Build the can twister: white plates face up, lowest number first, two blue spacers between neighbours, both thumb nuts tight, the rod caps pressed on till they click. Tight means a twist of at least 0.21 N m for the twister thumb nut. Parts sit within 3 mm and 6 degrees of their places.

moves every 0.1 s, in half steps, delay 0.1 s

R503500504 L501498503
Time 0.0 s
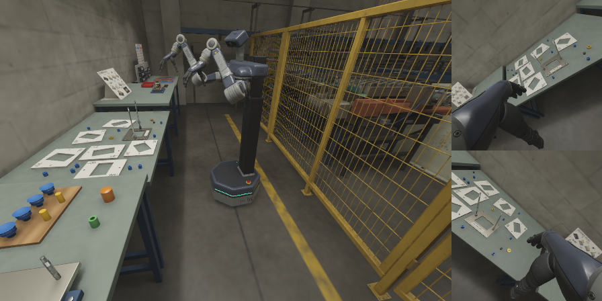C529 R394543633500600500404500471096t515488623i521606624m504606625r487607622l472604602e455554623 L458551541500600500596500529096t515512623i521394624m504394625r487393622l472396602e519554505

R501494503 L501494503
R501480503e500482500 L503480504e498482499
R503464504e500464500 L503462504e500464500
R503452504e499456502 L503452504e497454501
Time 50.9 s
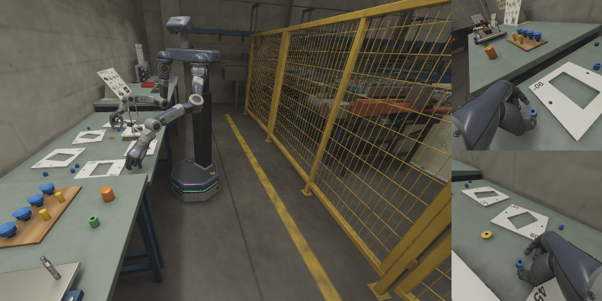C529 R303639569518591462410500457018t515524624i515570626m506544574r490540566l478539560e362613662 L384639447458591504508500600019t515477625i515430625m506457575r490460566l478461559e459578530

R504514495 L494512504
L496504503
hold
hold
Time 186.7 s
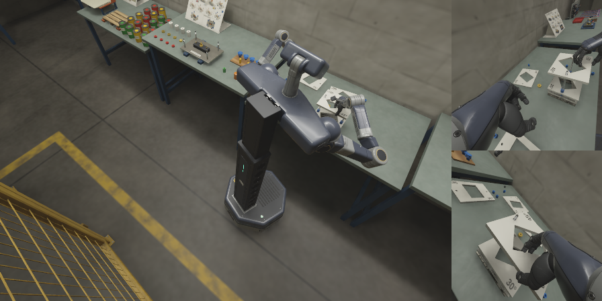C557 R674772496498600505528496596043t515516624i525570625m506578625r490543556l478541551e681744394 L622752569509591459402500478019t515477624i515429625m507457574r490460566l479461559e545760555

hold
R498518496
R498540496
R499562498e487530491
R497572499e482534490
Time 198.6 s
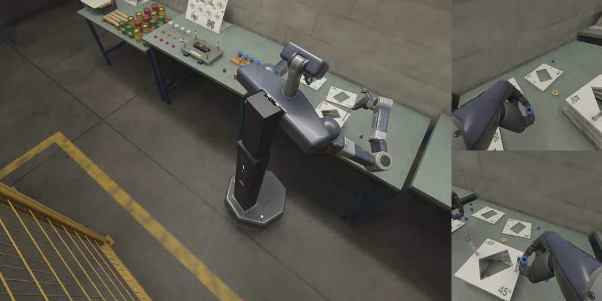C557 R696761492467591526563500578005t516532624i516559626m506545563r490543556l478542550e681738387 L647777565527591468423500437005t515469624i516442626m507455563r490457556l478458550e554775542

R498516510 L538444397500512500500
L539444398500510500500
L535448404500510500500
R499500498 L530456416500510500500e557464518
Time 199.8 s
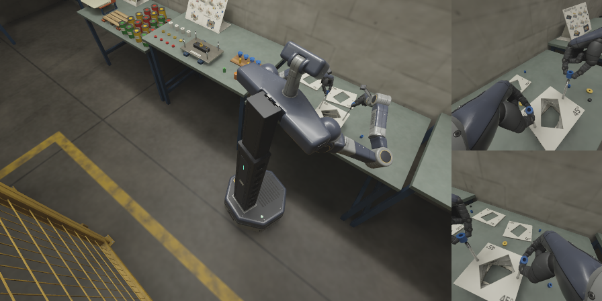C557 R696760498467591527563500578005t516532624i516559626m506545563r490543556l478542550e682738390 L662760525522590463414500449005t515469624i516442626m507455563r490457556l478458550e573767548

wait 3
R497498499 L498500501
hold
hold
L497498499
hold
R497500499 L497500499
R496508500 L497506499503500501500
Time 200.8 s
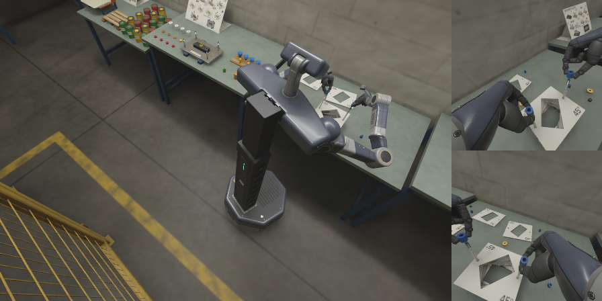C557 R696760498467591527563500578005t516532624i516559626m506545563r490543556l478542550e682738390 L662760526522590463414500449005t515469624i516442626m507455563r490457556l478458550e573767548

R496516500 L497512499
R497514499 L499512498
R499508498 L499508498
R499508498 L497508499
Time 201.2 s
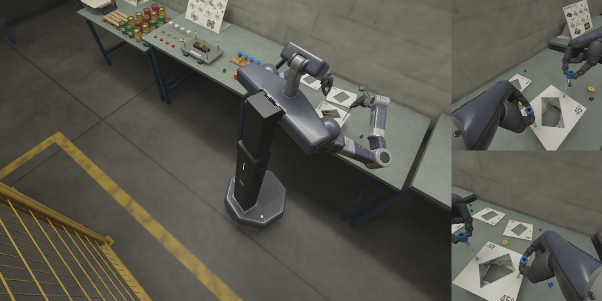C557 R696763498467591527563500578005t516532624i516559626m506545563r490543556l478542550e681740390 L662763526521591464414500449005t515469624i516442626m507455563r490457556l478458550e572768547

R497508499 L497510499
R497506499
hold
hold
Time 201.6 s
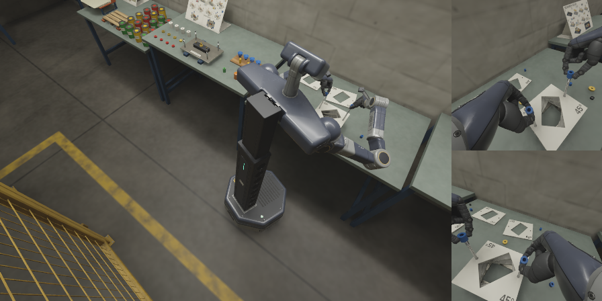C557 R696765498467591527563500578005t516532624i516559626m506545563r490543556l478542550e681741390 L662764526521591464414500449005t515469624i516442626m507455563r490457556l478458550e571770546

R497498499
R497500499t502513496i501487495r500500501l500500501 L497500499t500487496i502513495r499500501l501500501
R497508499t503522492i503478490m500499501l500499501 L497508499t501478492i504522491m500500501
R497516499t504529488i506471486 L497518499t503470487i506529485r500500501
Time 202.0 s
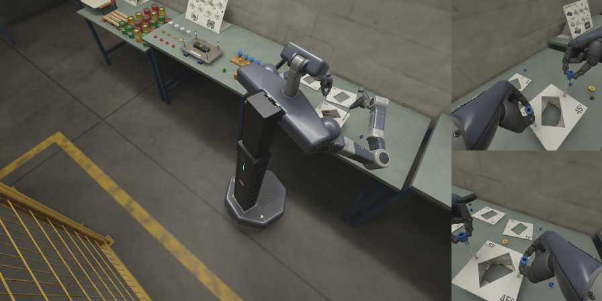C557 R696765498467591527563500577005t516532624i516559626m506545563r490543556l478542551e681741390 L662764526521591464414500449005t515469624i516442626m507455563r490457556l478458551e571770546

R497518499t505530487i502471485 L497520499
R496518502500498500500t508530487r500500499l501500500 L498518501t504470487i506530485m500500499r500500499
R501516502t510530487m500501499 L501516502499500498500
R501510502500500500500i505473486 L501510502
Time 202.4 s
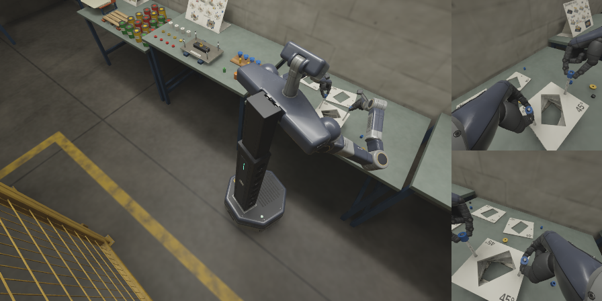C557 R696769498467591526563500578003t514533624i516558625m506544564r490543556l478541551e680744389 L663769526521591464414500449004t514467624i516443625m507455563r490457556l478458551e569772544

R497506497 L497506499
R493504494 L494504496
R495504498t503530487 L495504498
R498506501 L498504501
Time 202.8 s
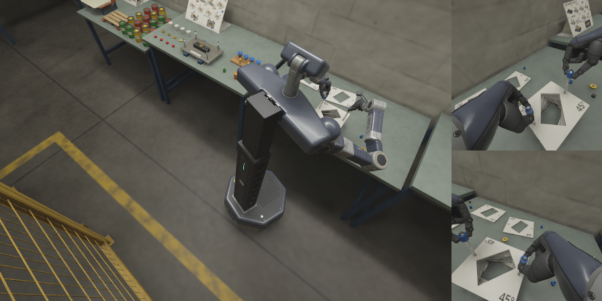C557 R696770498467591527563500578003t518533624i516558625m506545563r490543556l478541551e679745389 L662770526522591464414500449004t514467624i516443625m507455563r490457556l478458551e568774542

hold
hold
hold
R498498501t501529487
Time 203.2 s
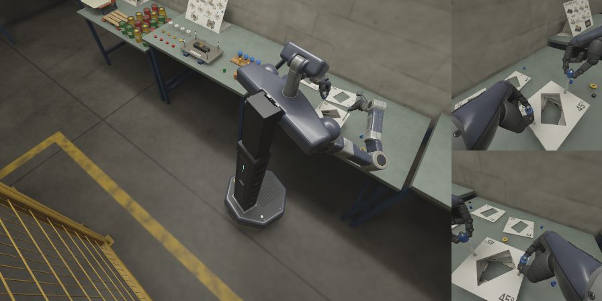C557 R696771498467591527563500578003t519533624i516558625m506545563r490543556l478541551e679745389 L662771526522591464414500449004t514467624i516442625m507455563r490457556l478458551e568774542

R498492501e506486504
R498492501e505486502
Re503492503
R495500498
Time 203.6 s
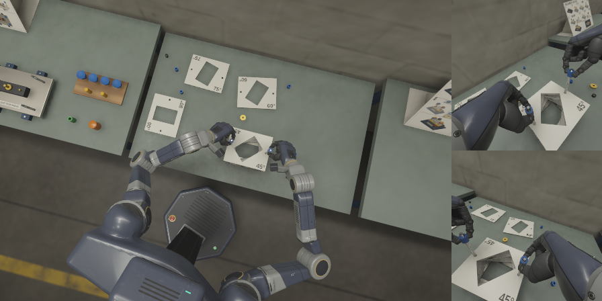C583 R556764280459591511526500597004t517533624i516558625m506545563r490543556l478541551e585737174 L514765291535591476442500418004t514467624i516442625m507455563r490457556l478458551e421768268

R496506496
R498506500
R500504504
R500506502
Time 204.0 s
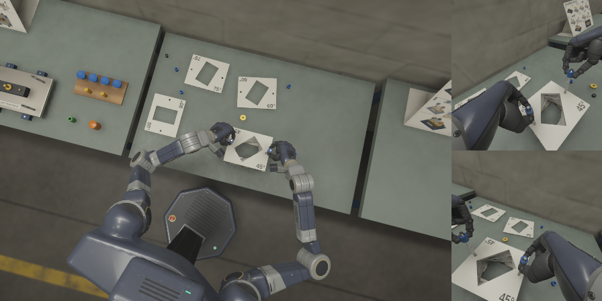C583 R555765280459591511526500597004t517533624i516558625m506545563r490543556l478541551e585738173 L514765291535591476442500418004t514467624i516442625m507455563r490457556l478458551e421768268

R498504498
R498502498
hold
Rt501530487 Lt505470487l500500499
